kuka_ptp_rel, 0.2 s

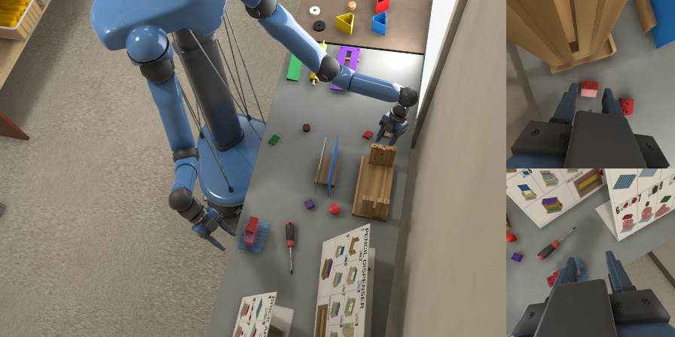R joints 25 25 107 29 -97 -32, 629 -355 226, 64 22 -73, 33 -94 1, 50. L joints 28 39 55 28 -101 -102, 613 383 53, 10 -47 -88, -98 -22 0, 43. Torso joints 616. Base. Camera 1211 -407 1779, -43 16 -89, 57 81 -13

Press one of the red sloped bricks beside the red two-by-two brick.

R: PTP_REL {A1 -0.06, A2 -0.01, A3 0.04, A4 -0.05, A5 0.00, A6 0.03}
L: PTP_REL {A1 -0.67, A2 -1.02, A3 -1.19, A4 0.21, A5 3.37, A6 1.83}
L: GRIP(40.8)
